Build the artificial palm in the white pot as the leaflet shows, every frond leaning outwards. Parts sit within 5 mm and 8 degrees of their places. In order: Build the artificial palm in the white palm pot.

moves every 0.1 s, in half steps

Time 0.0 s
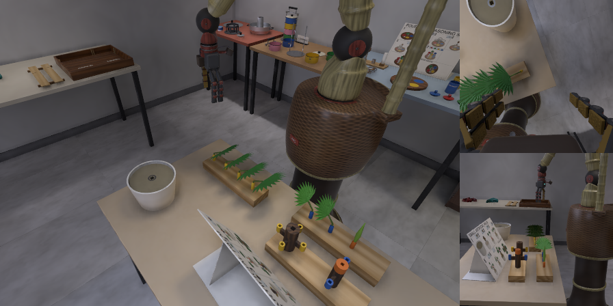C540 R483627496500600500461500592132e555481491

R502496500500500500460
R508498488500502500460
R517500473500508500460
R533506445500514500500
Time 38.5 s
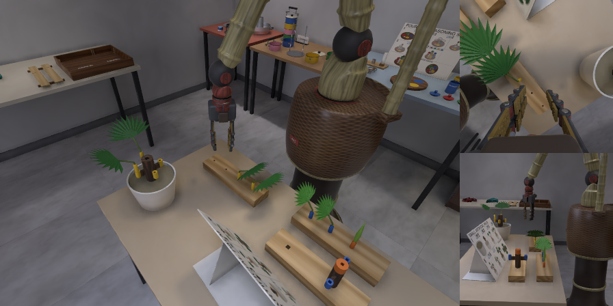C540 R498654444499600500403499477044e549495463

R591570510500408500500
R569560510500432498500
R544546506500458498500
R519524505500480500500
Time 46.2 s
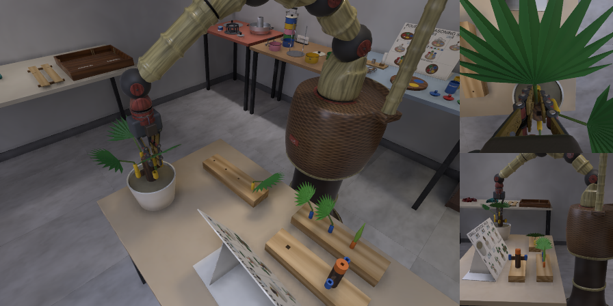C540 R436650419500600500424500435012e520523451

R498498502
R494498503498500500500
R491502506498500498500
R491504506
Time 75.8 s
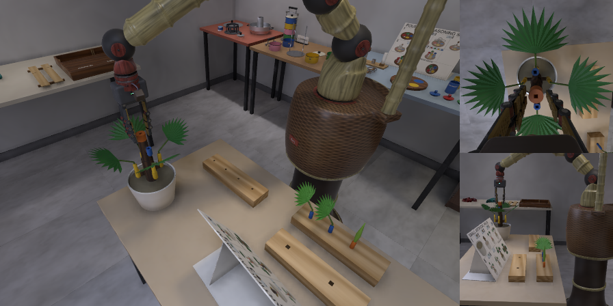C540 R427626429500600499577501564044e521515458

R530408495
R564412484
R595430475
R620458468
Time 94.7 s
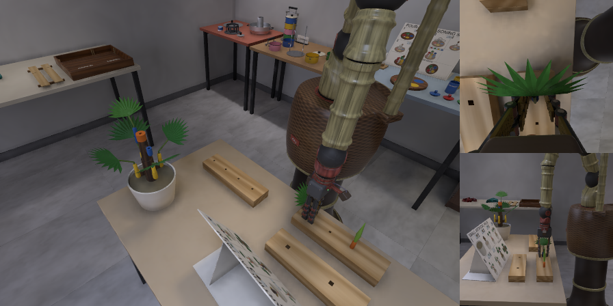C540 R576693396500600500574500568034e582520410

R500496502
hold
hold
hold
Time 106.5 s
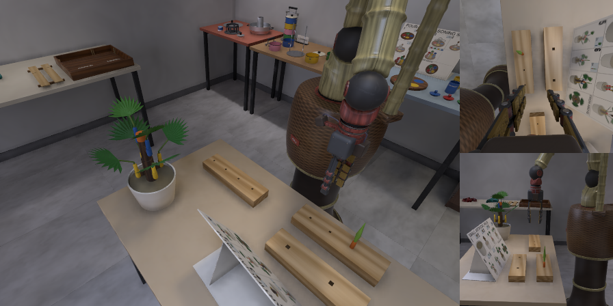C540 R575635375499600501426500433048e594482438

R612570468
R609574471
R599576472
R589576476
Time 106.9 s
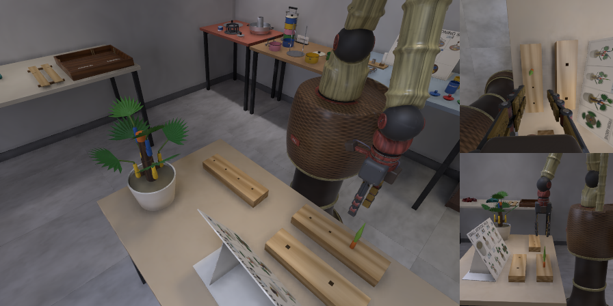C540 R596651369499600501426500433048e602490425

R564566483
R539552489
R515530495
hold
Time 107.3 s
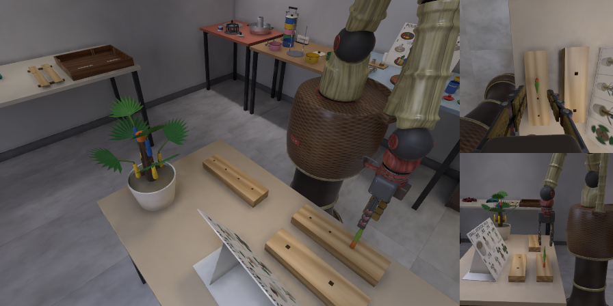C540 R603660366500600500426500432048e606498417

hold
hold
hold
R502518500500500500490
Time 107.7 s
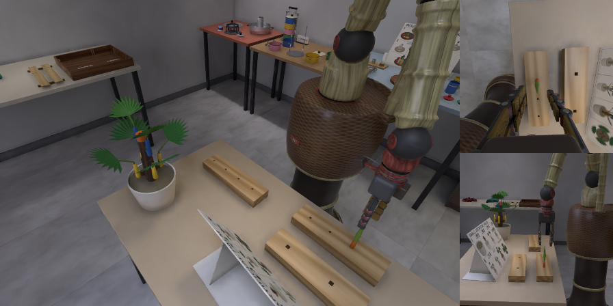C540 R603660366500600500426500433048e606498417

R500544500
R500580500
R498602498
R498612500498502500500
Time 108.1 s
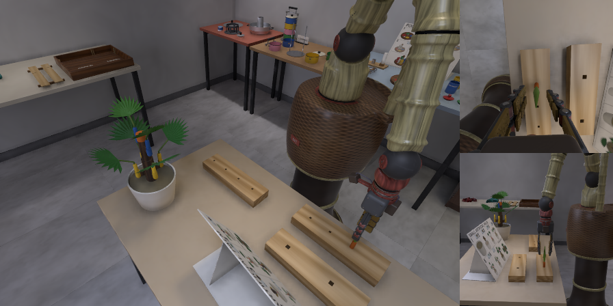C540 R602677365500600501426501433042e605509408

R500602502
R501580504
R501556504
R501528504
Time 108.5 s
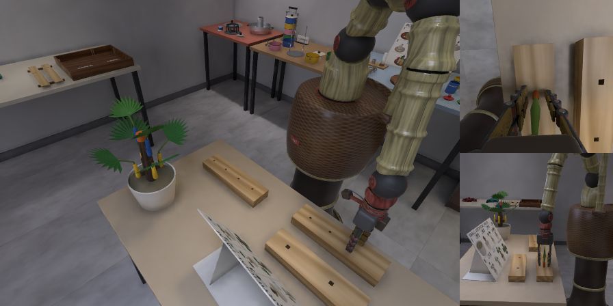C540 R602693366500600500426500433038e605523400

hold
hold
R500496502500500500470
hold
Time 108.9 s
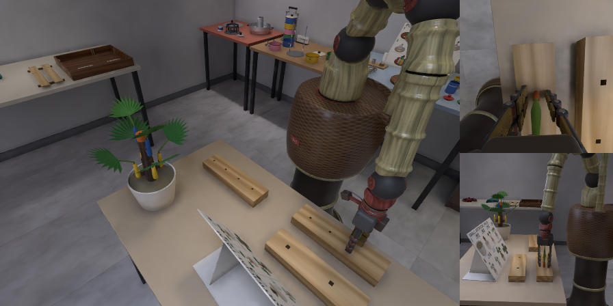C540 R602693366500600500426500433038e605524400

hold
hold
hold
hold
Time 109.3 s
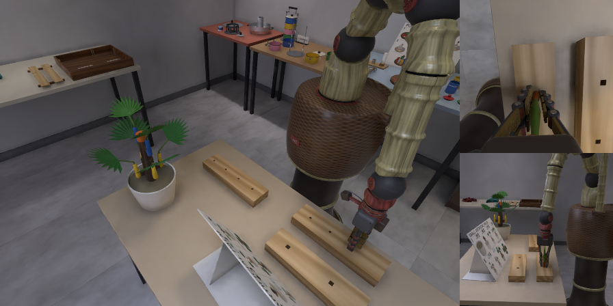C540 R602693366500600500426500433013e605524400

hold
hold
hold
R500496502500500500496
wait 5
R501478504
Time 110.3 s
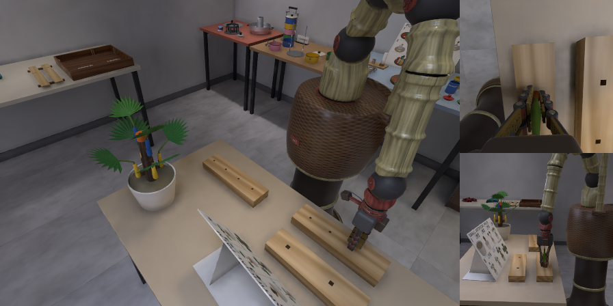C540 R602693366500600500426500433012e605524400

R501456504
R498432502
R491418506
R473398511
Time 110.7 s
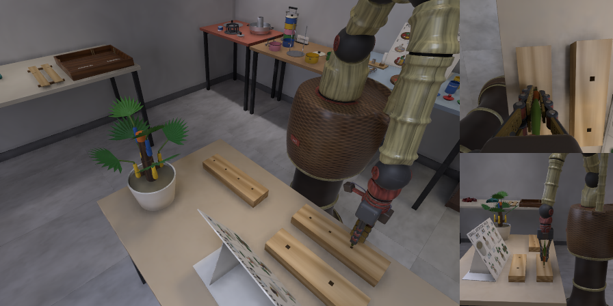C540 R602682366500600500426500433012e604515405

R454384518
R435378524
R424384530
R414392532
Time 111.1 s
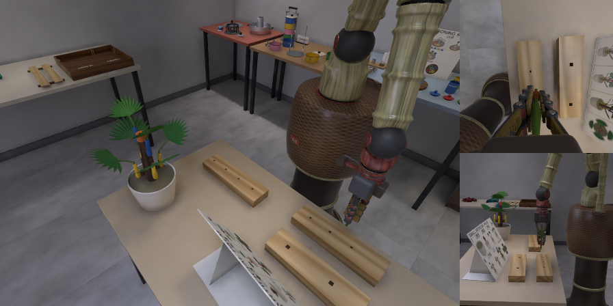C540 R590660370501600499426500433012e598497420

R408398533
R402404534
R399408536
R395414539
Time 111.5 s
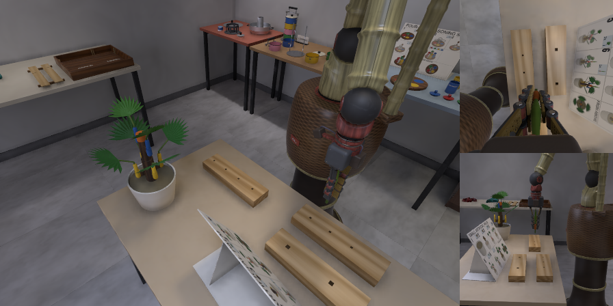C540 R571641377501600499426500433012e591485435

R391416540
R389420540
R387422538
R385426539
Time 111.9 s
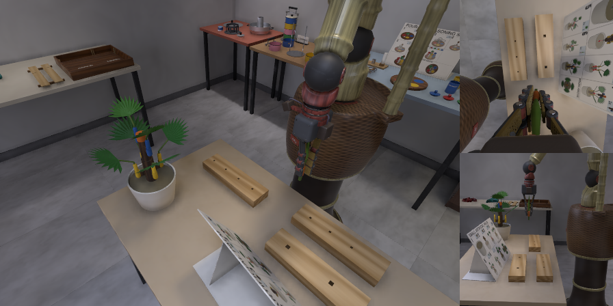C540 R549625385501600499426500433012e586479447

R385428541
R383430541
R382432543
R377436542
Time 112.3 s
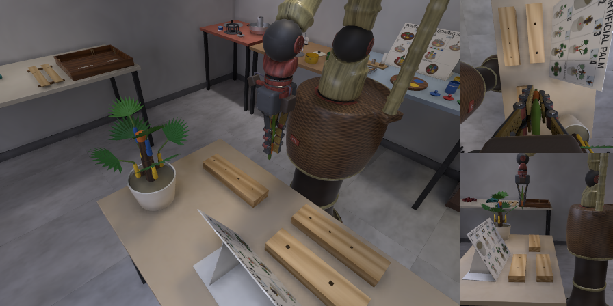C540 R529613392501600500426501433012e581476454

R378440544
R376444544
R376448544501502504500
R374452545
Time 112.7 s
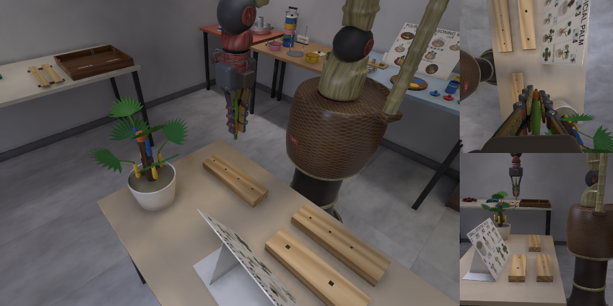C540 R502601402501600500425501434012e573476457

R372454545
R372460545
R370466545
R370472547
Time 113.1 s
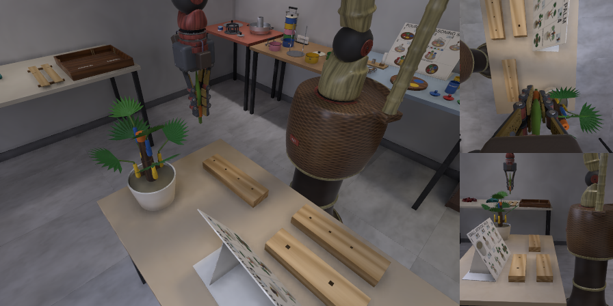C540 R480594409501600500425500434012e560480458

R368478548
R370490547
R370504547
R374526545
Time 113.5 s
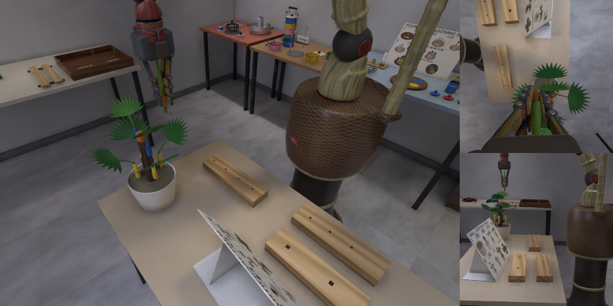C540 R451591420501600500425501434012e544489459

R381546541
R407576535
R434590526
R466584514
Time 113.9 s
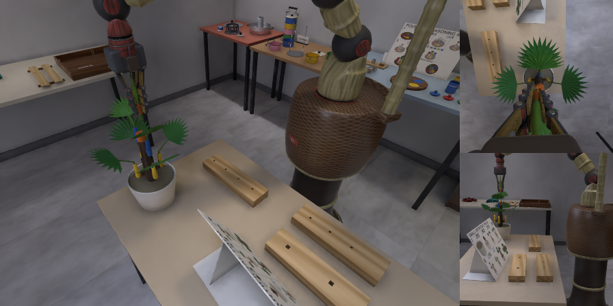C540 R431605427501600500425501434012e527505459

R489560504
R502532500
hold
hold
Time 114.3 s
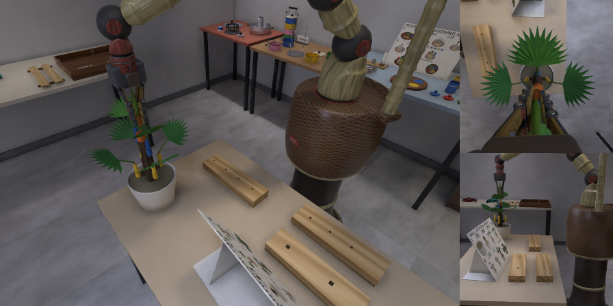C540 R429613428500600500425500434012e525509459

hold
R500498502
R498498502
R495498505500502500500
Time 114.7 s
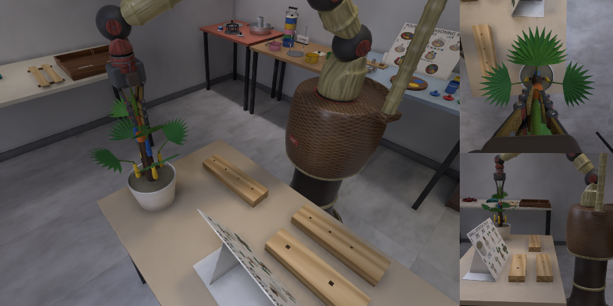C540 R429613428500600500425500434012e525509458

R493500507500504500500
R493504507
R495506505500502500500
R498508502
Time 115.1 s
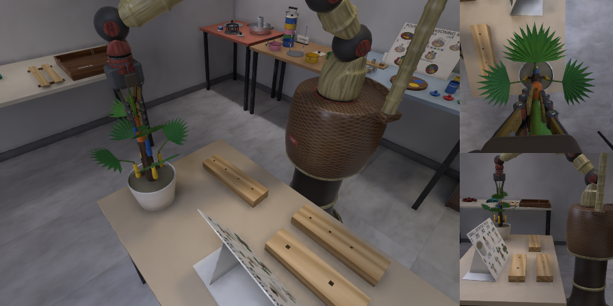C540 R427615428500600500424500435012e523511459

R500506502
R502508502
R502508502
R503510504
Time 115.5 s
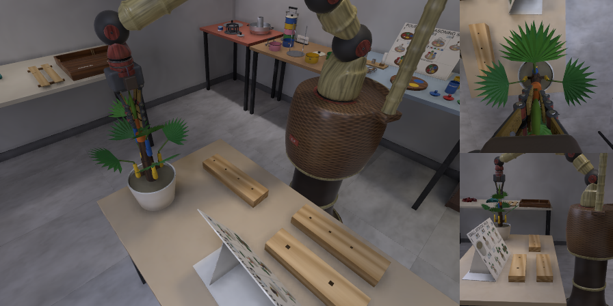C540 R427617428500600500424500436012e522512458

R503510504
R502510502
R502508502
R502508502
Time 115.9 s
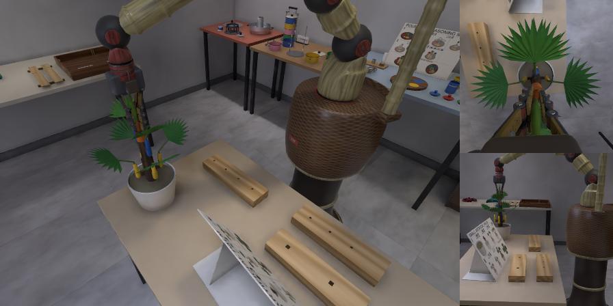C540 R427619428500600500424500436012e522513458

R502508502
R502510502
R502510502
R502508502
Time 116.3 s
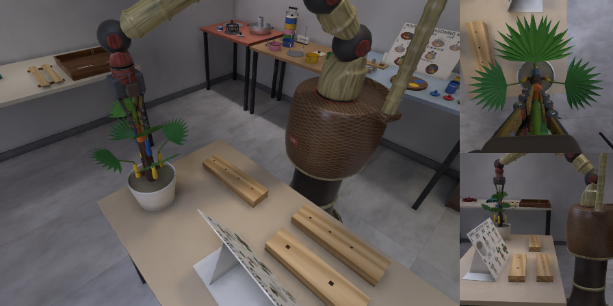C540 R427622428500600500424500436012e521514458

R502506502
hold
hold
R502500502500500500514
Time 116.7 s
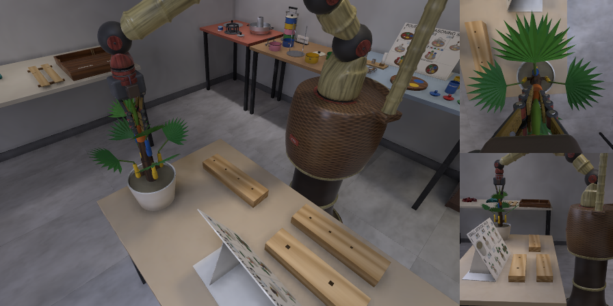C540 R427623428500600500424500436012e521514458

R502498502
hold
hold
hold
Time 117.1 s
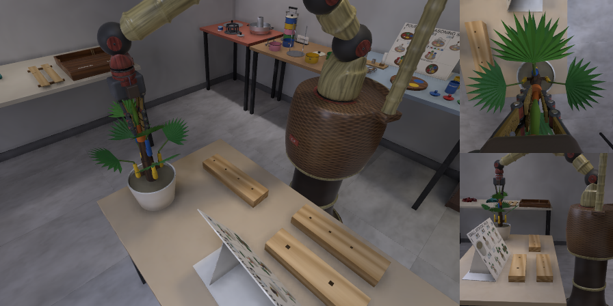C540 R427623428500600501424501436022e521515458

R503492504
R503474504
R503452504
R502418502
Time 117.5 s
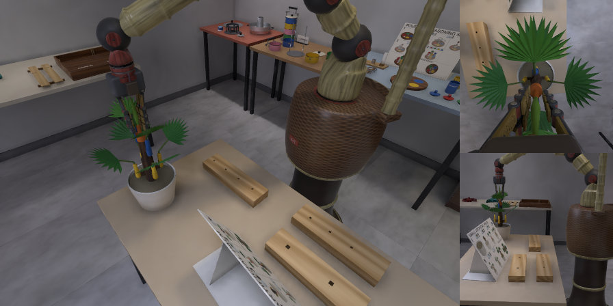C540 R427619429500600500424500436026e522512458

R504398501500500500524
R502380502
R502382502
R505394503
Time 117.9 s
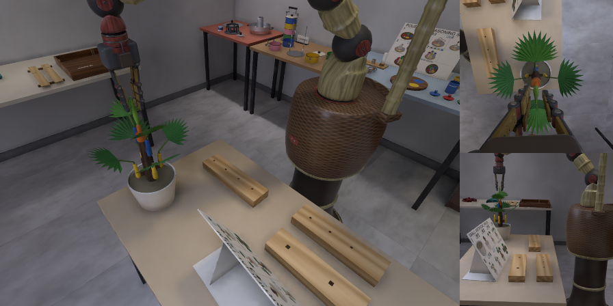C540 R427600429500600500423500436026e526505460

R516414507
R546434516
R576452527
R600466535
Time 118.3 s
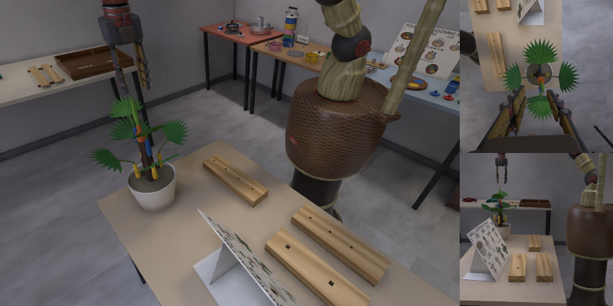C540 R432585430500600501423500436046e535495462

R604480536
R587490531
R563498521500500498500
R530500511
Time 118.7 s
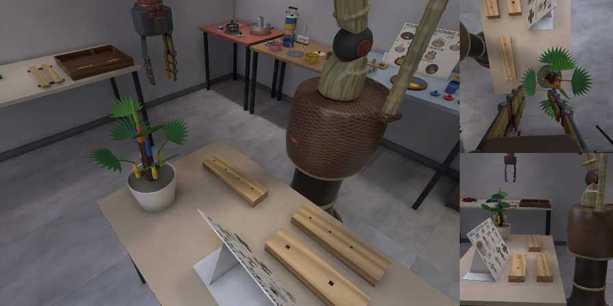C540 R452581437499600500424499436050e549483467

hold
hold
hold
hold
